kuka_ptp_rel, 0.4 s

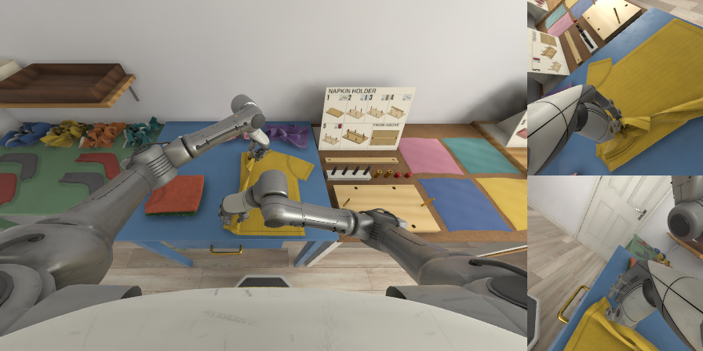R joints 31 23 -66 128 41 -70 0, 362 103 857, 0 10 -99, -1 99 10, 16, tips 16 34 134, 25 67 136, 6 66 135, -11 67 131. L joints 57 23 -53 82 65 -85 -30, 656 46 862, 0 39 -92, -1 92 39, 0, tips 20 -55 130, 28 -63 136, 5 -57 134, -12 -54 131. Torso joints 761. Base. Head 0 54. Camera 129 0 1450, 58 0 -81, 0 -100 0

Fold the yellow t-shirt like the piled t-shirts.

R: PTP_REL {A1 2.65, A2 -1.78, A3 -0.09, A4 -0.52, A5 0.70, A6 -3.34, A7 2.20}
R: GRIP(22.8)
R: SET_thumb({thumb_x -0.4, thumb_y -3.5, thumb_z 0.9})
R: SET_index({index_x -0.5, index_y 3.1, index_z 0.1})
R: SET_middle({middle_x 0.0, middle_y 4.0, middle_z 0.1})
R: SET_ring({ring_x 0.0, ring_y 4.7, ring_z 0.0})
L: PTP_REL {A1 1.49, A2 -3.53, A3 -2.61, A4 -3.90, A5 -1.97, A6 -0.35, A7 1.18}
